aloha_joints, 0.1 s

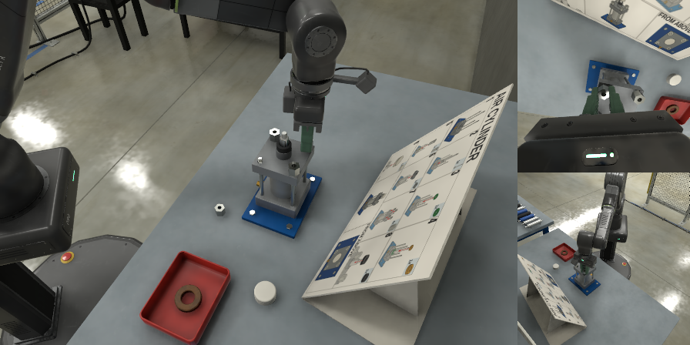R joints 6 51 55 0 74 15, 686 -136 161, 0 0 -100, -37 -93 0, 18. Torso joints 442. Base. Camera 501 -616 660, 12 64 -76, 97 -23 -4
[0.113, 0.893, 0.952, 0.000, 1.297, 0.266, 0.17, 0.442, 0.000, 0.000, 0.000]

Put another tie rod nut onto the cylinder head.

[0.115, 0.899, 0.944, 0.001, 1.301, 0.770, 0.00, 0.442, 0.000, 0.000, 0.000]
